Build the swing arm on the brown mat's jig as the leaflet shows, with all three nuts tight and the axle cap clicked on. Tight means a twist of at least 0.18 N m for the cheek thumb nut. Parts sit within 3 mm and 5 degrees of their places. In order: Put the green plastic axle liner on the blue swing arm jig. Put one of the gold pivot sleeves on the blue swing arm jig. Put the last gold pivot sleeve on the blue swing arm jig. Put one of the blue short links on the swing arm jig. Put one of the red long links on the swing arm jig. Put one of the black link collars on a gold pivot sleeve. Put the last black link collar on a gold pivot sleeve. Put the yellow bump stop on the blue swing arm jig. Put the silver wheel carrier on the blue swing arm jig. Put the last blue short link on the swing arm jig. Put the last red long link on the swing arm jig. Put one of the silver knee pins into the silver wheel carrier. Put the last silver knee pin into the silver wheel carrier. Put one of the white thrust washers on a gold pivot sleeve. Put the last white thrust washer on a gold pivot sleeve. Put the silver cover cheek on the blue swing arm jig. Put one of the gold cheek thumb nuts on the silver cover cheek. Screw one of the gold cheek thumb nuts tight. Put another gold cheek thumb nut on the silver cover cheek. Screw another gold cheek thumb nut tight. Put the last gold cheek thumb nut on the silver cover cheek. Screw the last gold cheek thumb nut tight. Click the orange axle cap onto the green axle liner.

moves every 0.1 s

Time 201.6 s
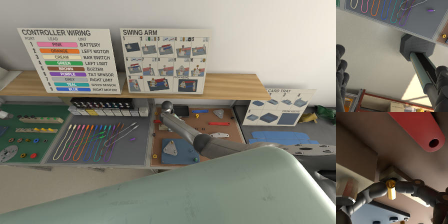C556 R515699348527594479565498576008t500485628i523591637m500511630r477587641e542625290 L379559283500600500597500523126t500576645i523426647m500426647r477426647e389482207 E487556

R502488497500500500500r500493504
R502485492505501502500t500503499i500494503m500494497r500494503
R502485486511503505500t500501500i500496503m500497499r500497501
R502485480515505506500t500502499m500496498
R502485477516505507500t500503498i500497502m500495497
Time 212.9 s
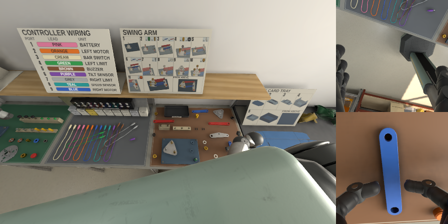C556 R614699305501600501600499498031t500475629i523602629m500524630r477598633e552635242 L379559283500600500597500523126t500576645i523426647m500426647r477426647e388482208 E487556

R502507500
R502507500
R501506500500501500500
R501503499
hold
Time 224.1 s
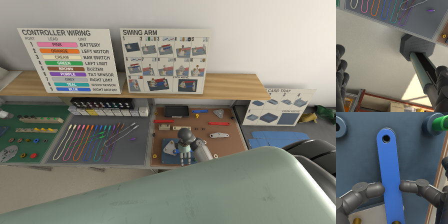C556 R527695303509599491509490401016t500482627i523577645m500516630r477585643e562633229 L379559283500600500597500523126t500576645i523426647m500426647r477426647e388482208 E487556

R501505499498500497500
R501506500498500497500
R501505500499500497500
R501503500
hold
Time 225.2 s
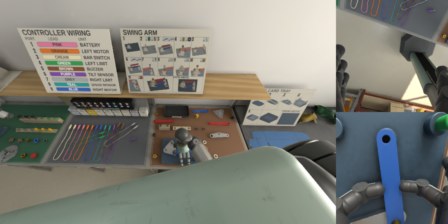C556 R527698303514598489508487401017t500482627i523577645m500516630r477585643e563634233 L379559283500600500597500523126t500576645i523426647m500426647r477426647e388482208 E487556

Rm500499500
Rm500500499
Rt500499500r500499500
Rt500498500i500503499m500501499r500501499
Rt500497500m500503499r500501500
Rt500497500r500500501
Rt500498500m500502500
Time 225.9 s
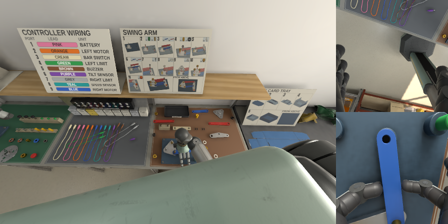C556 R527698303514598488508487401025t500478627i523580644m500520630r477586642e563634233 L379559283500600500597500523126t500576645i523426647m500426647r477426647e388482208 E487556

Rt500500501i500510494r500508495
Ri500516490r500507495
Ri500517489r500513491
Rt500500501i500513491r500509493
Ri500507494
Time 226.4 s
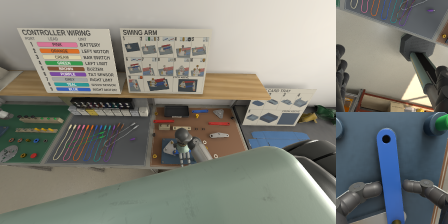C556 R527698303514598488508487401026t500478628i523598633m500521630r477593637e563634233 L379559283500600500597500523126t500576645i523426647m500426647r477426647e388482208 E487556

Rt500499501i500504496
R501495500t500496501i500503497m500504501r500510491
R501487500t500492501m500508501
R506483501503510499500t500489502i500504496m500510501
R515483504508525497500t500488505i500504496m500511505r500507494
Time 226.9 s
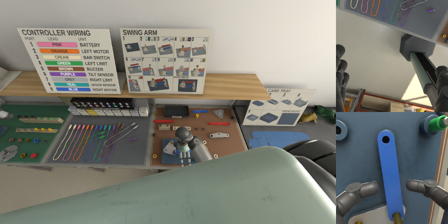C556 R528693303514598489502489401039t500471630i523599632m500528631r477598633e563633231 L379559283500600500597500523126t500576645i523426647m500426647r477426647e389482208 E487556

R524483507511537496500t500488509m500512509r500504496
R527482509513544497500t500490512i500504496m500508511r500504496
R528481509515547499500t500491511m500507510r500501499
R528480509515548500500t500494507m500506507
R528480509514547501500
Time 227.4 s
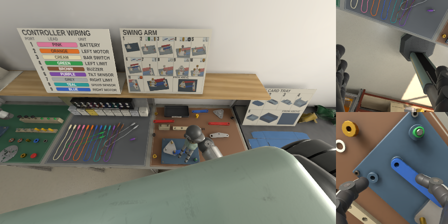C556 R541683309514599503429512431070t500455644i523599633m500543645r477603629e576631227 L379559283500600500597500523126t500576645i523426647m500426647r477426647e388482208 E487556

R528482509514547502500i500504496e528491496
R528487509512548503500
R528493509510547504500
R528497509508547504500t500499500
R528499508507548505500t500499500i500504496
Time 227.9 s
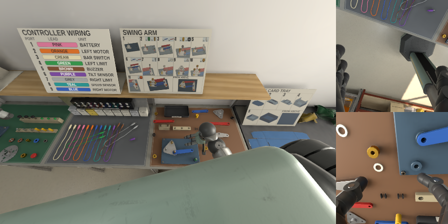C556 R556677314514598511402512517073t500454645i523598633m500545647r477603629e583628225 L379559283500600500597500523126t500576645i523426647m500426647r477426647e388482208 E487556

R527499508507547505500
R527499508507547504500
R528499508507548504500
R528500508507548504500i500504496
R529502510507547504500
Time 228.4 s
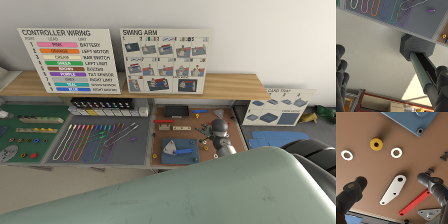C556 R571677319514598510454497589074t500453645i523598633m500545647r477603629e581629225 L379559283500600500597500523126t500576645i523426647m500426647r477426647e388482208 E487556

R531504513507547504500
R533506515506547504500
R534508517506547504500i500504496
R534509518506547503500
R534509518506548503500
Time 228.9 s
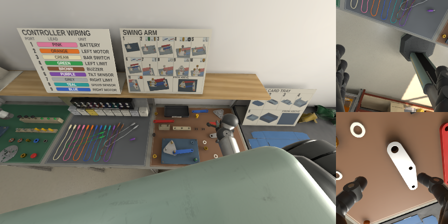C556 R589681328515599509541486590074t500453645i523598634m500545647r477603629e576632235 L379559283500600500597500523126t500576645i523426647m500426647r477426647e388482208 E487556

R536509518506548503500
R535510517506547502500i500504496
R534509518506547502500
R535509518506548502500
R535509518506548501500
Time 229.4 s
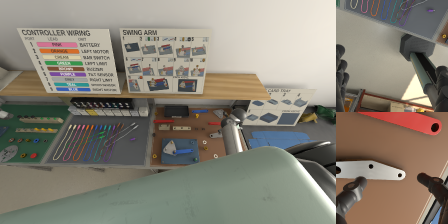C556 R607686338515599506597484520074t500453645i523597634m500545647r477603629e575634253 L379558283500600500597500523126t500576645i523426647m500426647r477426647e388482208 E487556

R535509518506548501500
R535508518507548501500i500504497
R534508518507548500500e491491552
R530508516506542500500
R523506512504533500500i500504496
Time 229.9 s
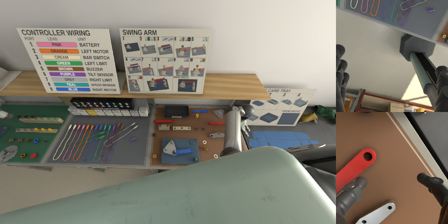C556 R626691348516599503576490436074t500453645i523599632m500545647r477603629e571630279 L379558283500600500597500523126t500576645i523426647m500426647r477426647e388482207 E487556

R515504507503522500500
Ri500504497
R501499499500501499500i500502498
Ri500503497
hold
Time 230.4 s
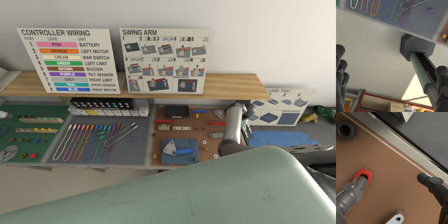C556 R629692350516599502562492422074t500453645i523601630m500545647r477603629e570628285 L379558283500600500597500523126t500576645i523426647m500426647r477426647e388482207 E487556

R500502500
R501506501
R501507501
R500506500
R500504498
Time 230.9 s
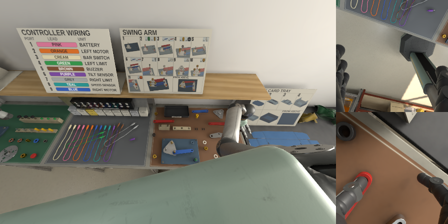C556 R630694351516599503562492422073t500454645i523603629m500545647r477603629e569627286 L379558283500600500597500523126t500576645i523426647m500426647r477426647e388482207 E487556

R500504498
R499504499
R496504500
R490504502
R484504505
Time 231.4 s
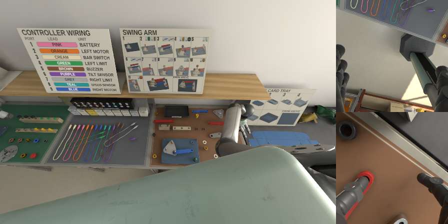C556 R628695352516599504562493422071t500456645i523603629m500545647r477603629e567627287 L379558283500600500597500523126t500576645i523426647m500426647r477426647e388482208 E487556

R481503506t500497501
R479503506t500496501
R479504506t500495501
R479504507t500494501
R478504507t500493500
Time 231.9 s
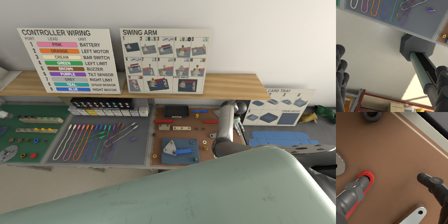C556 R618695356517599504562493422071t500456645i523603629m500545647r477603629e563627288 L379558283500600500597500523126t500576645i523426647m500426647r477426647e388482208 E487556

R478504507
R480504506t500493500
R484504504
R489504502t500494500
hold
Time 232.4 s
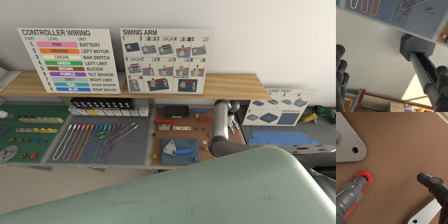C556 R610695359517599504562493422074t500453645i523603629m500545647r477603629e560627289 L379558283500600500597500523126t500576645i523426647m500426647r477426647e388482208 E487556

R498500499
R498493499e510501497
R500491499e513501496
R501495498t500502500
Rt500504500
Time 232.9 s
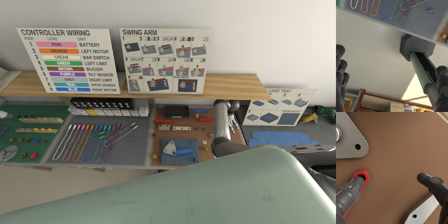C556 R609692358517599502562491422078t500449645i523603629m500545647r477603629e563627287 L379558283500600500597500523126t500576645i523426647m500426647r477426647e388482207 E487556

hold
Rt500503500
R500499500
R500499500501502500500t500501500m500498499
R498499500502510498500t500504497m500495494e498501499
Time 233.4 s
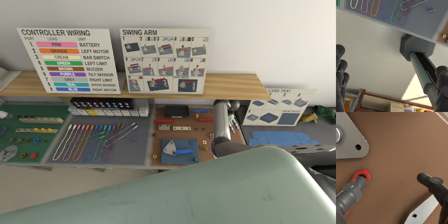C556 R609692359517599503561492421074t500453645i523603629m500544647r477603629e563627287 L379558283500600500597500523126t500576645i523426647m500426647r477426647e388482207 E487556

R495500501504519497500t500507492m500492489e498501497
R493500502506526496500t500510488m500490486e492500501
R492500503507530495500t500510487m500490490e483497507
R491500504507531494500t500510490m500490494e479496510
R490500504507528495500t500507494m500495498
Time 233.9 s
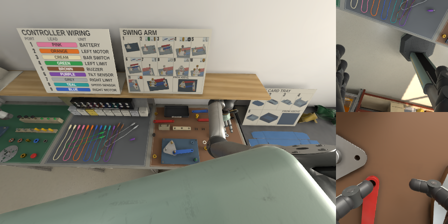C556 R605692361526597503517498401045t500466631i523603629m500529631r477603629e557627289 L379558283500600500597500523126t500576645i523426647m500426647r477426647e388482207 E487556

R490501504505521498500
R489502506501513502500t500503500m500496500
R487503508498504506500t500498505m500498500
R485504509495497509500t500503500i500497502m500491497r500497502
R483504510495494511500t500503500i500500501m500499500r500500499
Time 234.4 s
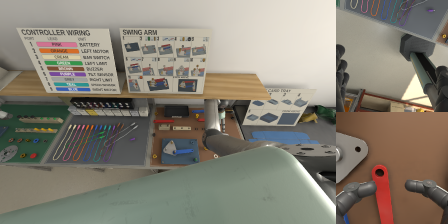C556 R598694364521598498498498400035t500470630i523602630m500524630r477602630e553622297 L379558283500600500597500523126t500576645i523426647m500426647r477426647e388482207 E487556

R480505509498495511500t500504498m500497499r500501500
R476506507501498511500t500506498i500497502m500494498r500498502
R473506505503500510500t500502500i500501499m500502501r500501500
R476504503504501507500r500501499
R484502500503501505500i500502498
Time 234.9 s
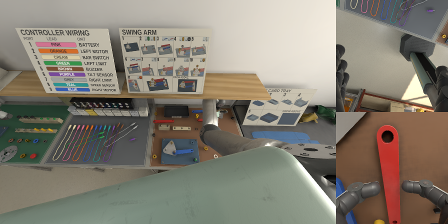C556 R585698367503600499501499400028t500475629i523602630m500522630r477603629e549620299 L379558282500600499597500523126t500576645i523426647m500426647r477426647e388482206 E487556

R492500499502501503500i500501499
Rr500504497
R500498499r500504496
hold
R500499499r500501499
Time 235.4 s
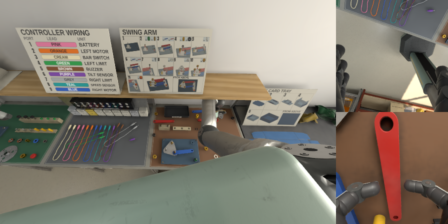C556 R583699367500600500501500400031t500475629i523602629m500524631r477602629e547620298 L379558282500600500597500523126t500576645i523426647m500426647r477426647e388482206 E487556

R500502499
R500505498
R500506498
R500506499
hold
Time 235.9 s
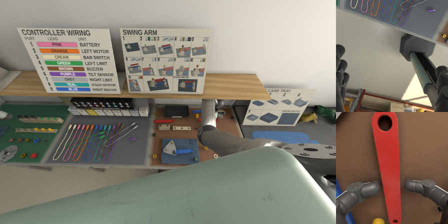C556 R582701368500600501501501400031t500475629i523602629m500524631r477603629e547620299 L379558283500600500597500523126t500576645i523426647m500426647r477426647e388482207 E487556

hold
hold
hold
hold
hold
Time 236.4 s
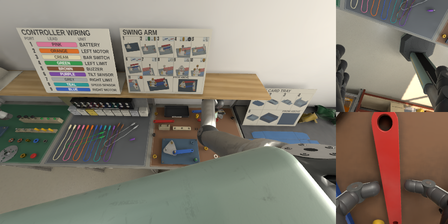C556 R582701368500600501501501400031t500475629i523602629m500524631r477603629e547620299 L379558283500600500597500523126t500576645i523426647m500426647r477426647e388482207 E487556

hold
R500499499
hold
R501499498
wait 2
Rt500504500m500496500
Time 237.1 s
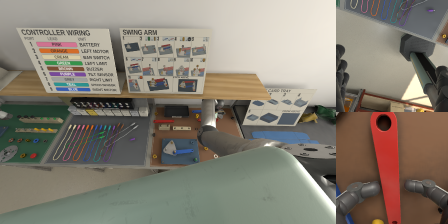C556 R582701368500600501501501400031t500475629i523602629m500524631r477603629e547620299 L379558283500600500597500523126t500576645i523426647m500426647r477426647e388482207 E487556

Rt500505500m500495500
Rm500495500
Rt500503500m500495500
Rt500503500m500495500
Rt500498500m500499500
Rt500504497i500499501m500490495r500497503
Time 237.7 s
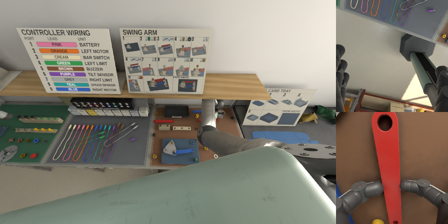C556 R582701368500600501501501400021t500479629i523602629m500518631r477603629e547620299 L379558283500600500597500523126t500576645i523426647m500426647r477426647e388482207 E487556

Rt500510493i500497503m500481488r500494505
Rt500515491i500494505m500477484r500494505
Ri500494505m500479486r500494505
Rt500516492i500494505m500476485r500494505
Ri500494505r500494505
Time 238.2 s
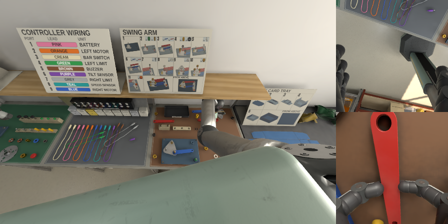C556 R582701368500600500501500400018t500480628i523598633m500516630r477598633e547620299 L379558283500600500597500523126t500576645i523426647m500426647r477426647e388482207 E487556

Ri500494505r500493505
Ri500493505r500492506
hold
hold
Ri500493504m500475483r500493505
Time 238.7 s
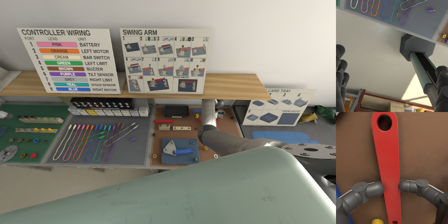C556 R583701368500600499501499400017t500481628i523595636m500516631r477595636e548620300 L379558283500600500597500523126t500576645i523426647m500426647r477426647e388482207 E487556

R500500500
R500499500
Ri500493504
R501498500
R500497500i500493504
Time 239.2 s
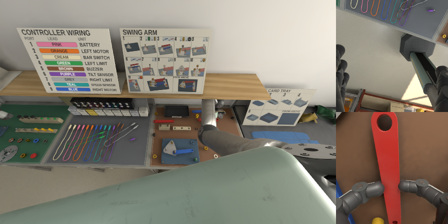C556 R583700368500600500501500400017t500481628i523590638m500516631r477592638e548620300 L379558283500600500597500523126t500576645i523426647m500426647r477426647e388482207 E487556

R500497500
R500496499i500494503r500497502
R500495499
R499495497501498500500i500496503r500498501
R497494495500494499500
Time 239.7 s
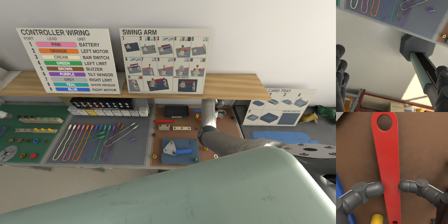C556 R582698366501600500503500400017t500481628i523583642m500516631r477588641e547620298 L379558282500600499597500523126t500576645i523426647m500426647r477426647e388482206 E487556

R491492489499487499500i500497502r500498501e507509486
R484491482498480499500i500494503r500497502e516516475
R479493475497474499500e526519468
R476494474497469499500e538518464
R475495472496466500500e543515461
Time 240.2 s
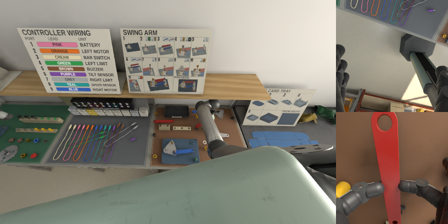C556 R572695357505600497547496412017t500481628i523578645m500516631r477585642e559629285 L379559283500600500597500523126t500576645i523426647m500426647r477426647e389482207 E487556

R471496467494463500500e540512458
R469494465494461501500e529509459
R468493464494460502500e521505467
R469492465494460502500e516502476
R469492466493460502500
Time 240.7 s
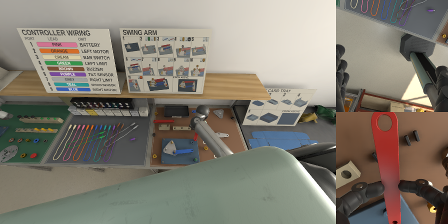C556 R555692338509599491594488468017t500481628i523577645m500516631r477585643e575633266 L379558283500600500597500523126t500576645i523426647m500426647r477426647e388482208 E487556

R471492468493461502500
R472492471494460504500
R474490474495460505500
R475487479497461506500
R478485484499461507500
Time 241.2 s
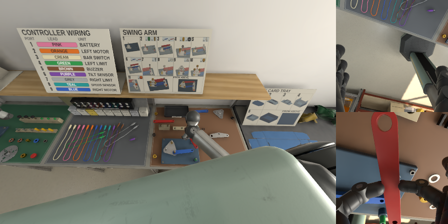C556 R540687324511599490590495542017t500481628i523577645m500516631r477585643e580632258 L379558283500600500597500523126t500576645i523426647m500426647r477426647e388482208 E487556

R480484487501461507500
R481484490502461507500
R482486492502461506500
R484488493502461506500
R487493494500462505500
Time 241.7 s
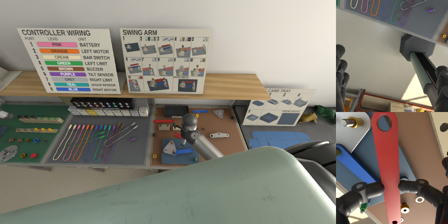C556 R529679319504600498537500593017t500481628i523577645m500516631r477585643e579633250 L379559283500600500597500523126t500576645i523426647m500426647r477426647e388482208 E487556

R490497496499466504500
R492500498498472504500
R495501499498479503500
R497502498499487502500
R500501499499494501500
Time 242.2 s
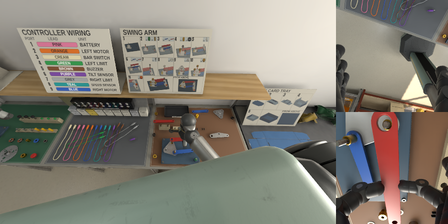C556 R526680318500600496497504600017t500481628i523577645m500516631r477585643e572634245 L379559283500600500597500523126t500576645i523426647m500426647r477426647e389482208 E487556

R501500499
hold
hold
R501502499500499500500
R501505499500499499500
R501506500
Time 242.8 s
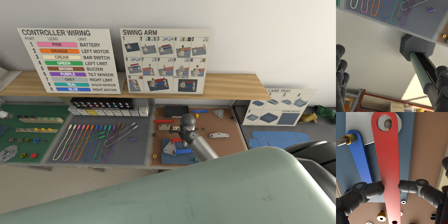C556 R526682319501600495495505600017t500481628i523577645m500516631r477585643e571634245 L379559283500600500597500523126t500576645i523426647m500426647r477426647e388482208 E487556

R501507500
R501510499
R501513499
R501512499
R501510499
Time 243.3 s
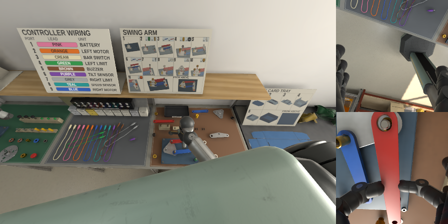C556 R526688319501600495495505600017t500481628i523577645m500516631r477585643e569635244 L379559283500600500597500523126t500576645i523426647m500426647r477426647e388482208 E487556

R501509500
R501511500
R501513499
R501514499
R501512499
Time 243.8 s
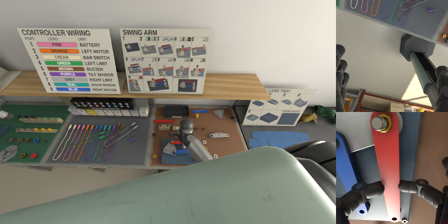C556 R526695319501600495495505600017t500481628i523577645m500516631r477585643e566635242 L379559283500600500597500523126t500576645i523426647m500426647r477426647e388482208 E487556

R501508499
R501504499
hold
hold
Rt500511494m500480487r500501499
Rt500504498m500492496r500501500
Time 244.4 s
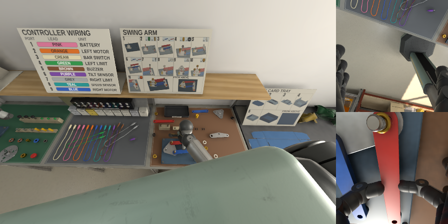C556 R526697319501600495495505600017t500481628i523577645m500516631r477585642e566635242 L379559283500600500597500523126t500576645i523426647m500426647r477426647e388482208 E487556

Rt500499500m500500501r500501500
Rm500501500r500499500
Rt500499500
Rt500499500m500501500r500501499
Rt500497500m500503500
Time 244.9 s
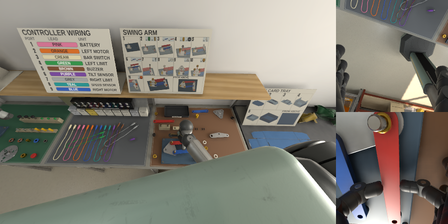C556 R526697319501600495495505600021t500479628i523577645m500518631r477581645e566635242 L379559283500600500597500523126t500576645i523426647m500426647r477426647e388482208 E487556

Rt500496500m500504500r500505497
Rt500496500
Rt500499500i500509495r500507496
Rt500501500i500516491r500514491
Ri500517490r500512492
